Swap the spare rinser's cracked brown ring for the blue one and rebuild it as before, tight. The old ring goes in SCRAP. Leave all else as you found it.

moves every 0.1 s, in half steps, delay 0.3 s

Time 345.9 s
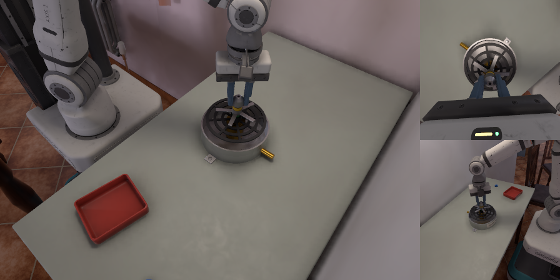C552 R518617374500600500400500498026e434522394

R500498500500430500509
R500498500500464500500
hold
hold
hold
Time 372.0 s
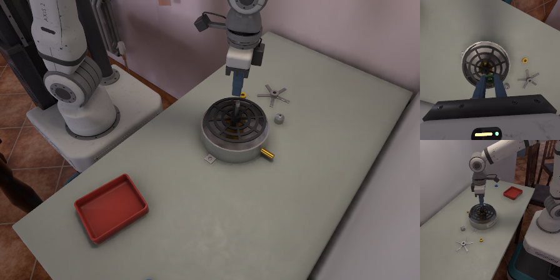C552 R517611380500600500523500597018e431521395

R489554586
R490562580
R492568572
R493576559
R495582547
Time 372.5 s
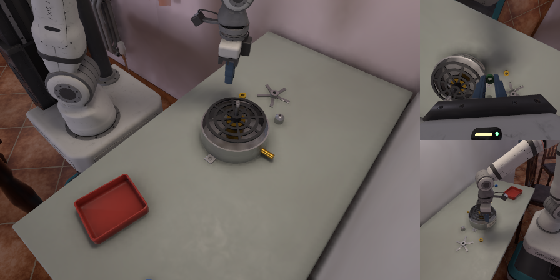C552 R514623404500600500523500597018e431521400

R497576528
R499562513
R499542503
R500524500500498500515
R500510500
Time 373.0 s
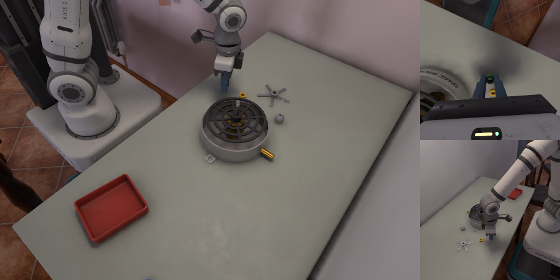C552 R512643416499600500523500597018e441524404

hold
hold
hold
hold
R500478500500500500508
